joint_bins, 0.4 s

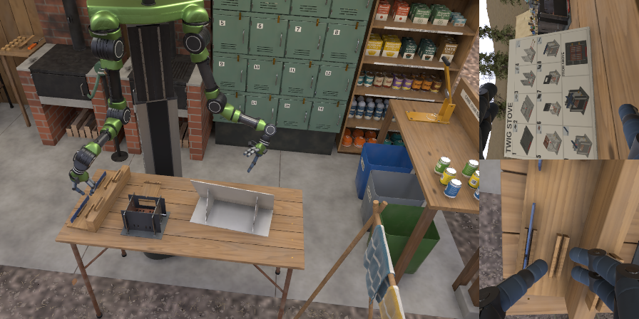R joints 33 -4 95 -31 -79 -107, 375 -456 130, 4 12 -99, 22 97 13, 24, tips 0 -21 145, 12 20 146, -12 20 147. L joints 59 11 64 32 -92 -119, 413 420 159, 53 -81 -24, -14 20 -97, 126, tips 0 75 145, 12 -74 147, -12 -74 147. Torso joints 827. Base. Camera 1963 -233 1565, -72 28 -64, 33 94 4

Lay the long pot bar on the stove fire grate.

137 143 85 116 132 172 49 128 128 128 128 128 128 128 128 128 128 128 128 128 128 128 255 128 128 128 128 128 128 128 128 128 128 128 128 128
